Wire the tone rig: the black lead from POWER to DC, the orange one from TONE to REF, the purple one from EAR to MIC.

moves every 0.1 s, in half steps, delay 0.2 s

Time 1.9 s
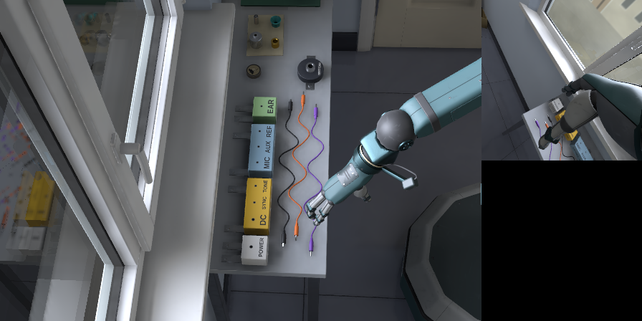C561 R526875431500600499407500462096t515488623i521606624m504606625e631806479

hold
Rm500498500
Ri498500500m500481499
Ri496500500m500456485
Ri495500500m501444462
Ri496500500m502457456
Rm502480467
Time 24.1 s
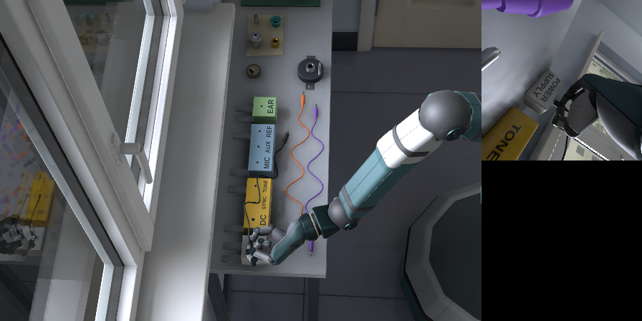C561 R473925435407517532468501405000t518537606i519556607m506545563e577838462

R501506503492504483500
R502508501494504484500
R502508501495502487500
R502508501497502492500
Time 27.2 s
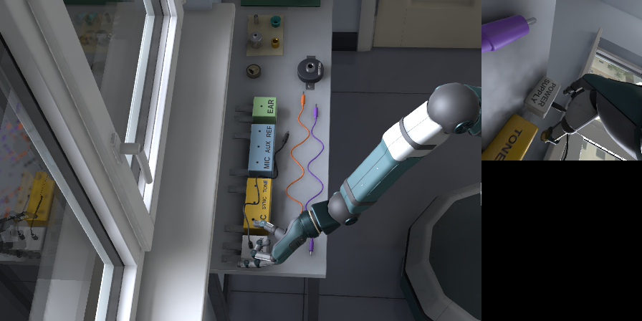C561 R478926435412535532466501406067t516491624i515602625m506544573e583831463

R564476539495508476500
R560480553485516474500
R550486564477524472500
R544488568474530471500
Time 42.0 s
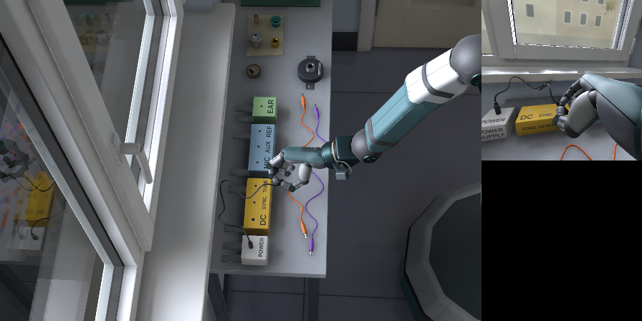C561 R490921465440562449423473558000t517537605i519555607m507545563e589823480

R459506445456500520500
R461506454460500517500
R464508469463500514500
R469510482471500511500
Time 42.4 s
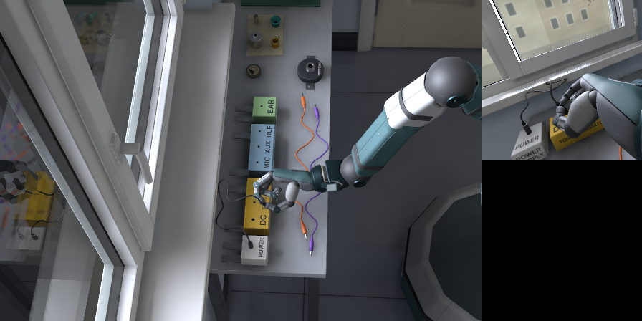C561 R481921453433534434427483566000t517537605i519555607m507545563e578833475

R475510491478500510500
R484506497486500507500
R493502501492500503500
hold
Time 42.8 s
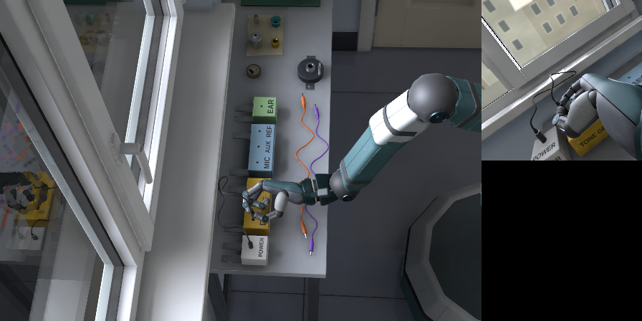C561 R475922449431517430428490569000t517537605i519555607m507545563e572841473

R500500500500500500500
R500500500
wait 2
R504504502503500499500
R506508501506500501500
R506510501506500501500
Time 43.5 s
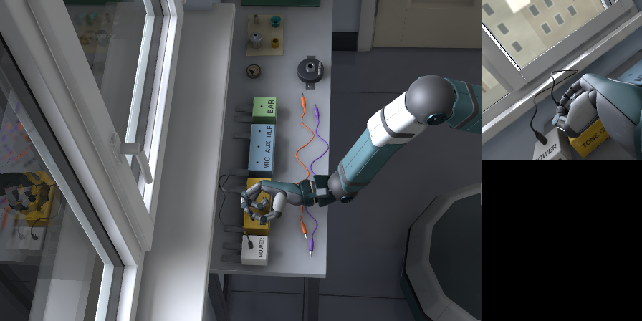C561 R475922449431516430428490569000t517537605i519555607m507545563e572841473

R504510500504500500500
R500508500
R496506500502500501500
R492506499
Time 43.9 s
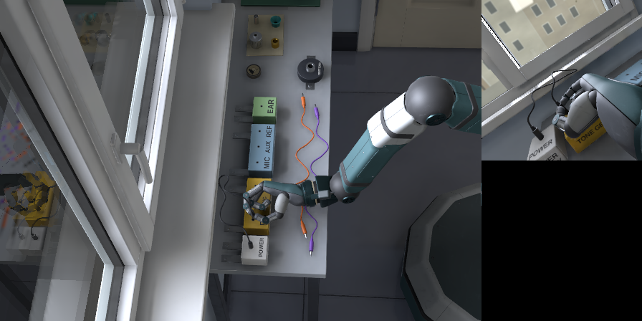C561 R476924450431519430428488568000t517537605i519555607m507545563e571842473

R492506499
R498508499
R502508501
R504508502
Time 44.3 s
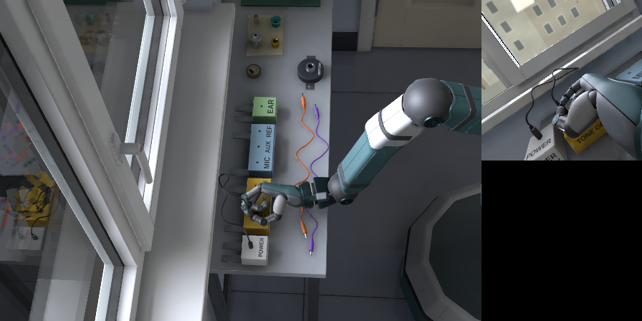C561 R475926449431519430428487568000t518536605i519555607m507545563e570844473

R504508502
R502508501
hold
hold
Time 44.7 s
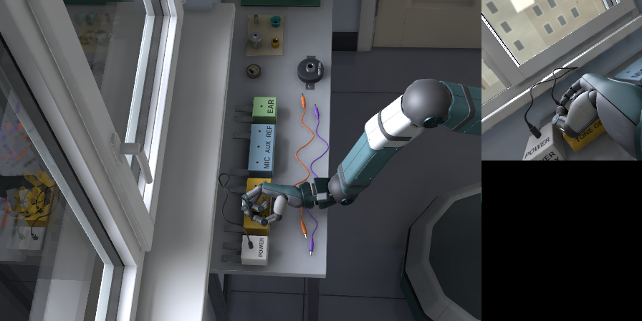C561 R475926450431519430428487568000t518537605i519555607m507545563e570844473

hold
hold
R502504501504500491500
R503504503508500482500
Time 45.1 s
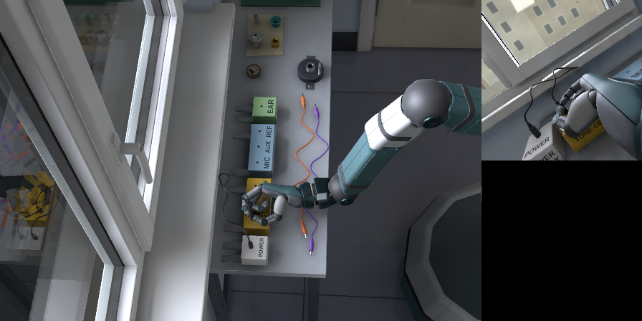C561 R475926450431519430428487568000t518537605i519555607m507545563e570844473

R504502506510500478500
R504504506511500476500
R505504504511498476500
R504506502511498476500
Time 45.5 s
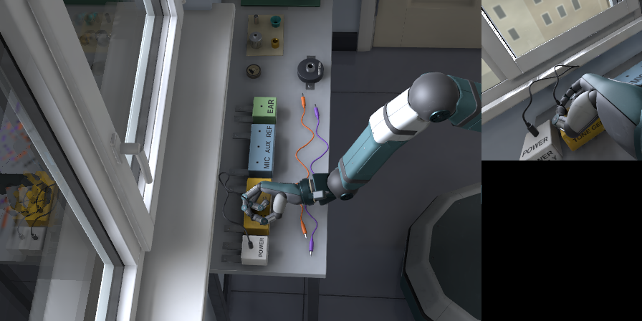C561 R475927450435533432426492567000t518536605i519556608m507545563e574838474

R504506502511498476500
R505506502509498480500
R505506502506498487500
hold
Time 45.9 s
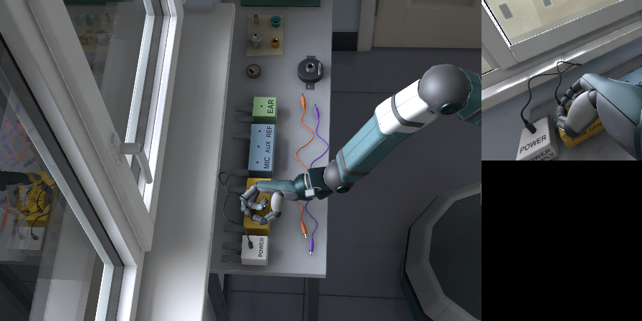C561 R475927450442548434425499566000t518536605i519556608m507545563e578833474

hold
R505508504501500498500
hold
hold
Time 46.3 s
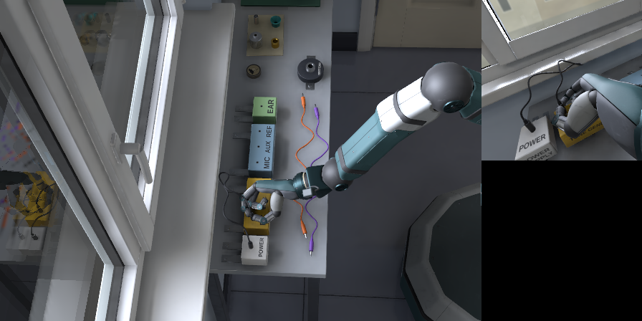C561 R475927450443550434424499565000t518536605i519556608m507545563e579833474

hold
R505510502t501518489i504482487
R505514502t502519488i505481486
R507520503t502520488
R505522502
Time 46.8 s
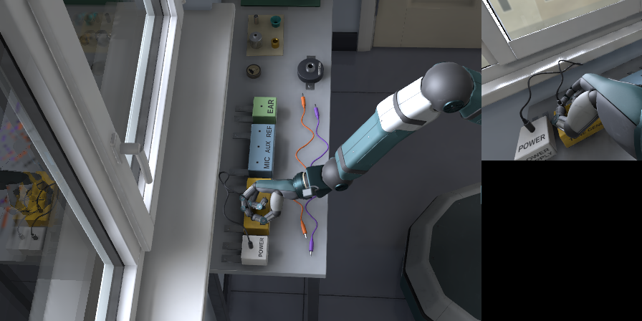C561 R476928450443550434424499565000t518537605i519556608m507545563e579833474

R505522502
hold
hold
hold
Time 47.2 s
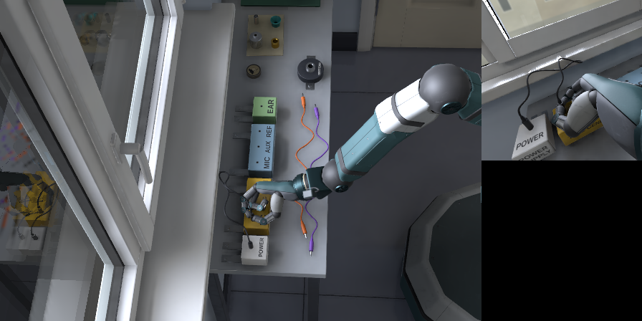C561 R476929450443549434424499565000t519537605i519556608m507545563e578834474

hold
R504508502t500510495i502489494
R502504501t500501500i500499500
R500502500t500498500i500502500
R500500500t500496501i499504500
R498498499t500493501i499508499m500499503
Rt499492502i499508500m500499506
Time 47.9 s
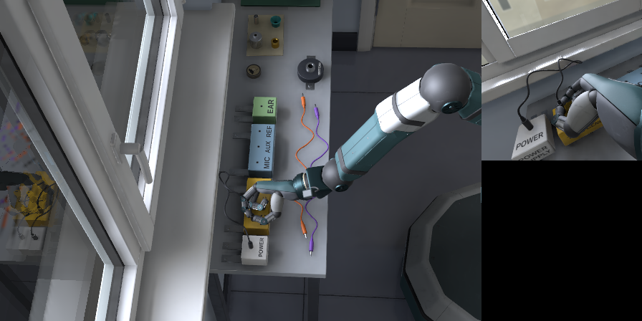C561 R476929451443550435424500565001t519535606i518557608m507545563e578833474

R502498501t499496501i500504500
R505498502t499500500i500501500m500500506
R514494508i500499500m500500506
R522490514500502500500
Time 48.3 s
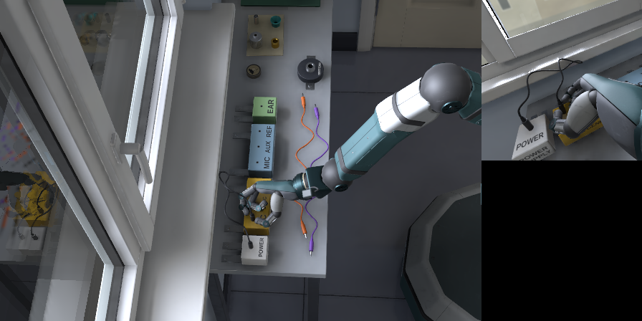C561 R476929451443550435424500565011t518528607i518565608m507544568e579833475

R536486514501502494500
R548482510501500487500
R559476520507500484500
R563474535515498481500
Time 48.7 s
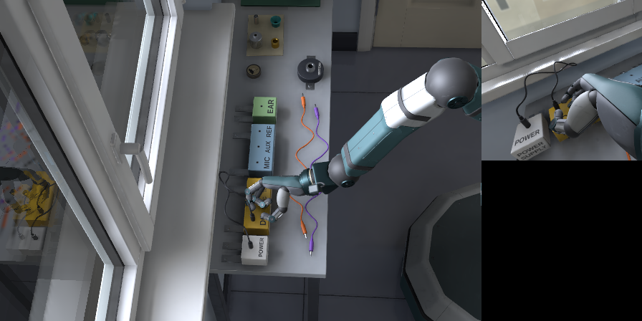C561 R482926453444552435425502566009t518530607i518564608m507544574e584827476

R556476562528496482500
R546480588536494483500
R540482601540492483500
R539482605540490483500
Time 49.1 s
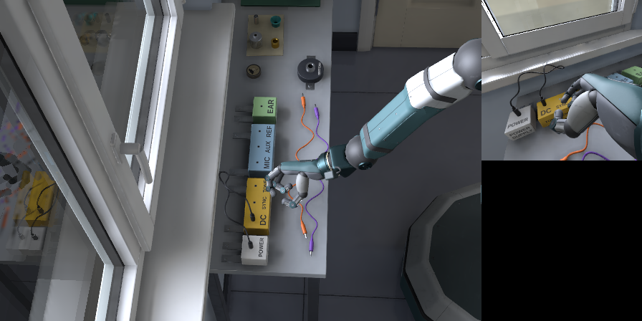C561 R495922464453568444424501565009t518530607i518564608m507544574e597817481

R537488608539490480500
R534494611538490478500
R526502614537488477500
R517510615537486477500
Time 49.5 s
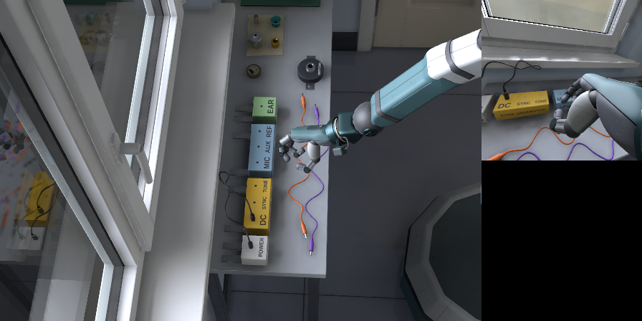C561 R503919487466587464420493559009t518530607i518564608m507544574e606813487

R512522615533484475500
R510526616531484474500
R509526613527484475500
R510524610524482476500
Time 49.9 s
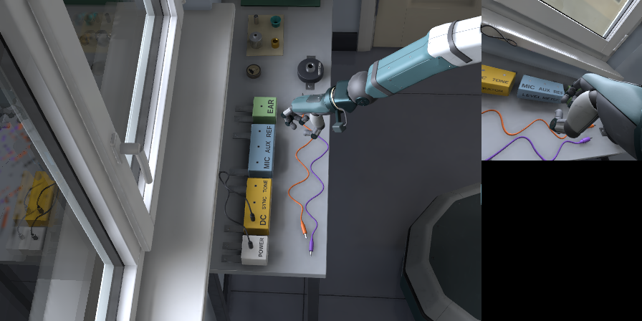C561 R507923511485598485412494548009t518530607i518564608m507544574e604814494

R509522598521482478500
R507520582517486481500
R506516566511488485500
R505510548509492491500
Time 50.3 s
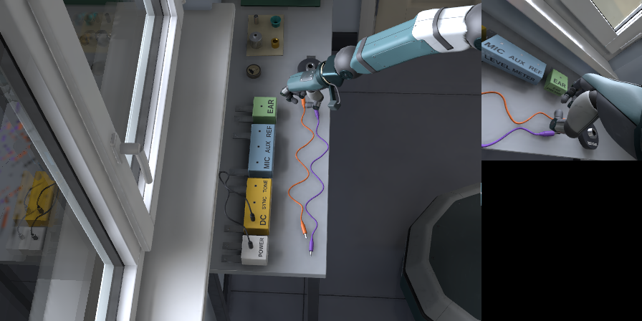C561 R509928533503600501407503536009t518530607i518564608m507544574e598819501

R505504528504496495500
hold
R501500503
hold
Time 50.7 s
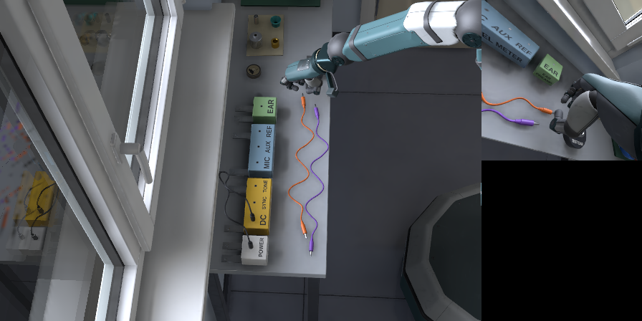C561 R510930542509599506405507531009t518530607i518564608m507544574e597821504

hold
R500512496500498500500
R499526493
R500534491500498500500
R500536491
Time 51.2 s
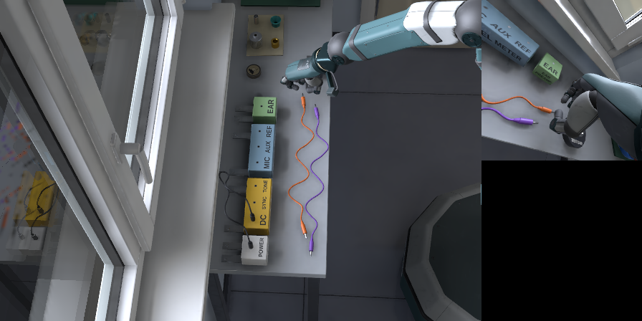C561 R510932542509599506405507530009t518530607i518564608m507544574e595822505

R501534494
R500530496
R501524498
R500516500
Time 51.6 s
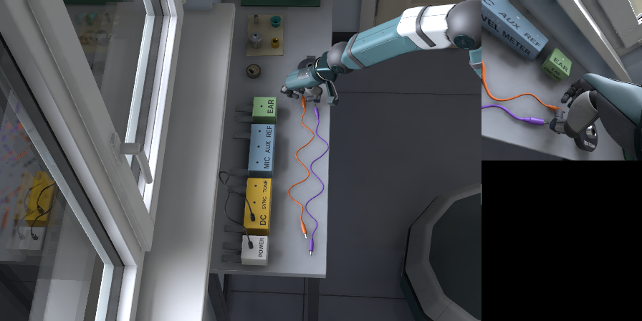C561 R510939540509599506405507530009t518530607i518564608m507544574e592824506

R499508502
hold
hold
hold
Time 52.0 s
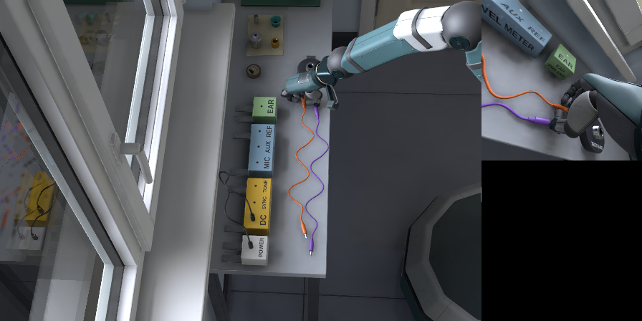C561 R510942540509599506405506530008t518530607i518563607m507544574e591825506

Ri500502502
hold
hold
Rt500504500i500497502
Rt500505500i500496501
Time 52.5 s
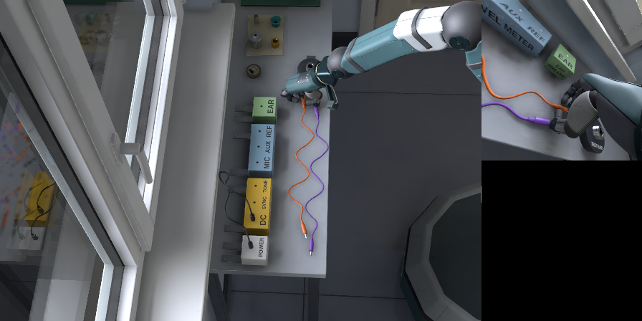C561 R510942540508599506405506530008t518530607i518563607m507544574e591825506

Ri500496501
Rt500503500i501495500
Ri501495501
Rt500502500
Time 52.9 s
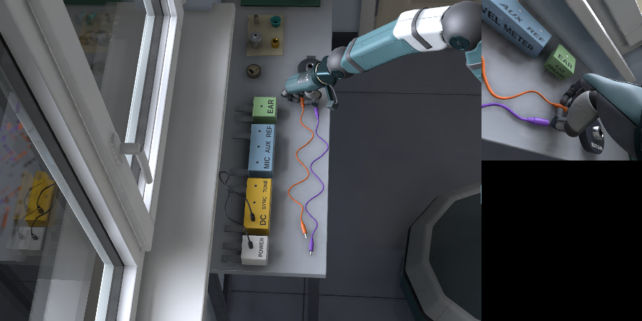C561 R510942540508599506405506530002t518534607i518559607m507544574e591825506

Rt500500498i500499499
Rt501505495i501495496m500500498
Rt501510493i502490493m500500497
Rt501512494i502490494
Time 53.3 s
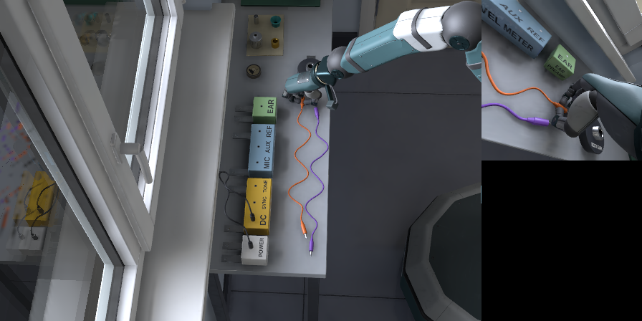C561 R510942540509599506405506530000t518535606i519557607m507544574e591825506

R503504499t501512495i502489495m500500497
Rm500500497
Ri501488494m500500497
Rt501512494m500500497
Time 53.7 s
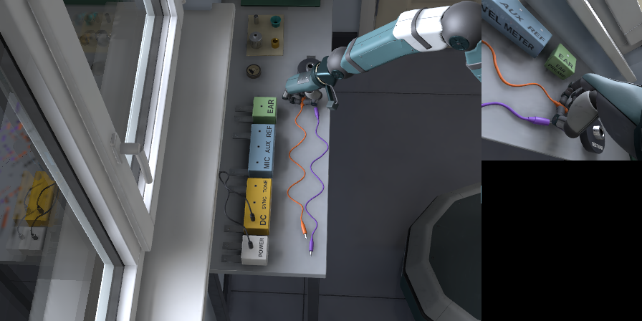C561 R510942540509599506405506530000t518536605i519556606m507544570e591825506

hold
Rm500500497
R502494501
R502472501m500500497
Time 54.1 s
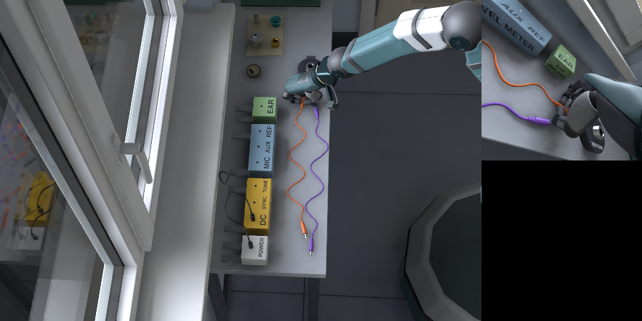C561 R510942540509599506405506530000t518537605i520555607m507544567e591825506

R499452497498504504500
R496446489494512513500
R493454482490522522500m500501499
R493466477487528529500
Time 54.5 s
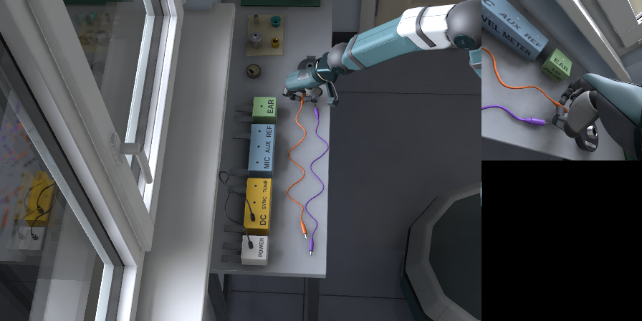C561 R510935539507600505405505532000t518537606i520555607m507544564e596821504

R490474474483530534500
R489478471480530535500
R491478470477530536500
R491478470477528538500
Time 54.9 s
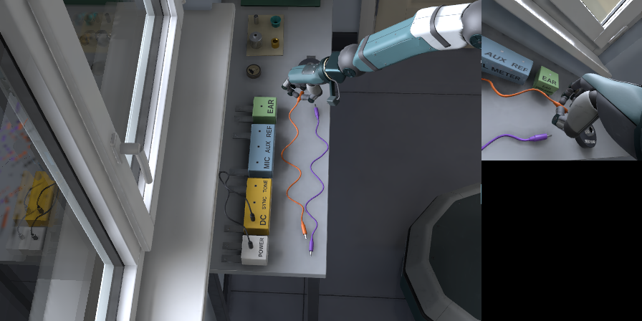C561 R507928535487599496413491549000t518537606i520555607m507545563e600818501

R489480471475526537500
R484484471472524538500
R482488472472520538500
R477492472470518537500
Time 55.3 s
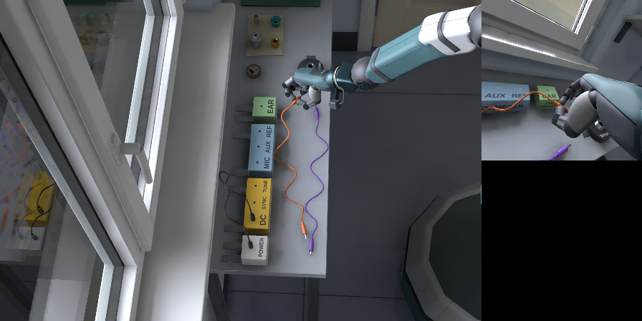C561 R504922527456588483432480571000t518537606i520555607m507545563e602816498

R470496474468516538500
R463502475468514538500
R461504474468512538500
R459506473465508539500
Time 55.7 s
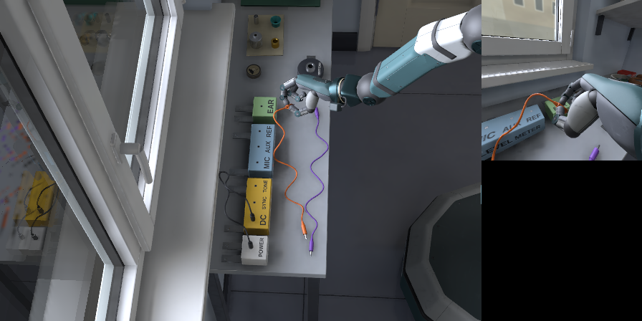C561 R497920521431567473449481584000t518537605i520555607m507545563e595820498

R460506476463508538500
R460508478464504537500
R461508480466502533500
R464510488470502528500
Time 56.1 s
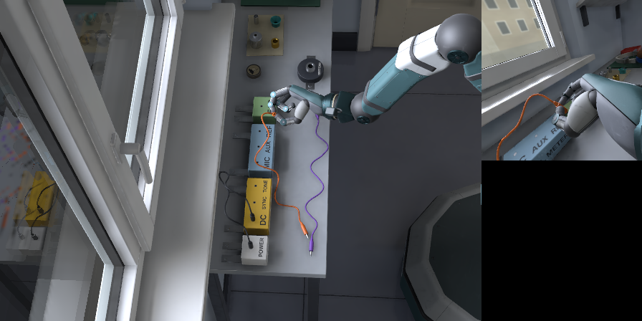C561 R488920515414536464458492590000t518537605i520555607m507545563e583829499

R470510493474502524500t502511494i501488491
R477508498480500520500
R485506500488500512500
hold
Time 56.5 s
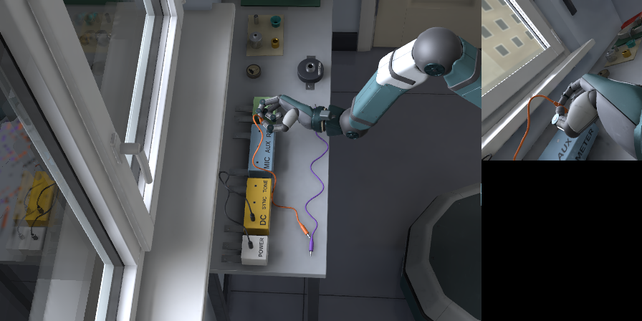C561 R480921512409510460460503592000t518537605i520555607m507545563e575838499

R497500501499500502500
hold
R500500500
hold
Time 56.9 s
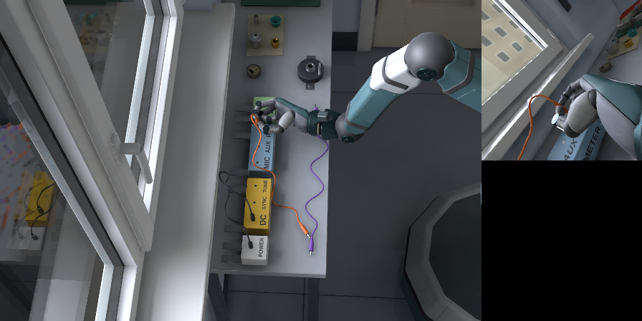C561 R479921512409505459460505591000t519537605i520555607m507545563e574840499

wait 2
R504504500
R508508497503500499500
R508512497505500498500
R506512496
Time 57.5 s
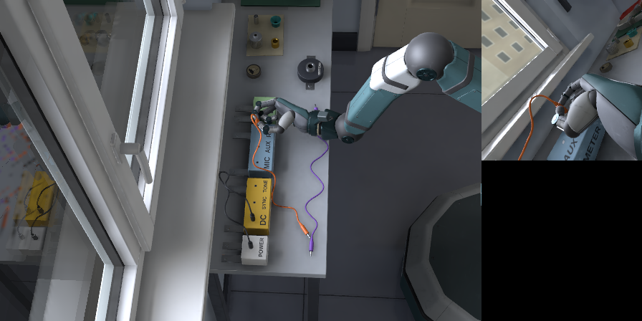C561 R479922512409505459460505591000t519537605i520555607m507545563e574840499

R501508498503500499500
R496506500
R493506501
R493506501
